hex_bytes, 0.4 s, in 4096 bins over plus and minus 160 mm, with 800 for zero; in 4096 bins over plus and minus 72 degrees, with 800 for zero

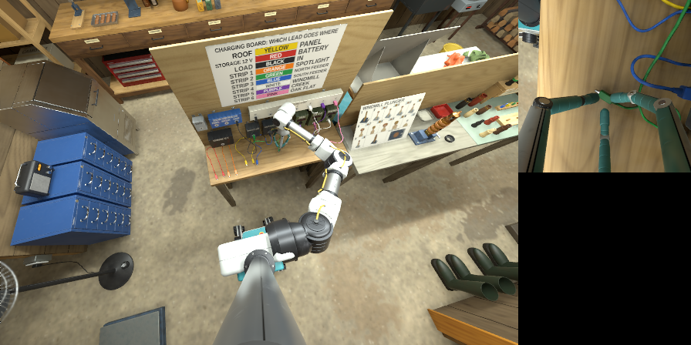R 136 1013 594, -2 99 -16, 12 16 98, 20, tips 0 -16 199, 14 9 199, -14 8 199. Base. Camera 1048, 0 93 37, 100 0 0

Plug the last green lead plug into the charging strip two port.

8008048A68047FB7F4EE18008367FF7DD7E87FE8297E67FF800800800
